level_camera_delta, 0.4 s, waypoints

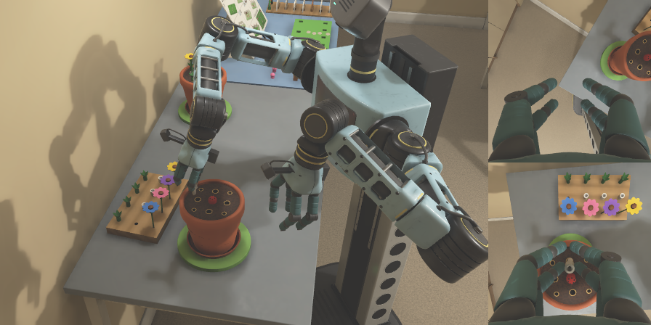R -138 820 948, -27 96 7, 25 0 97, 3, tips 18 -12 130, 19 8 129, -19 14 131, -19 -14 131. L 88 708 714, -25 97 -8, -34 0 94, 35, tips 19 26 131, 19 -26 131, -19 -26 131, -19 26 131. Base. Camera 1038, 0 63 78, 100 0 0

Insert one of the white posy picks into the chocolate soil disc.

R507503499500500499499t500500500i500500500m500496498r500504498 L500500500500500500501t500500500i500500500m500500500r500500500 B500500500
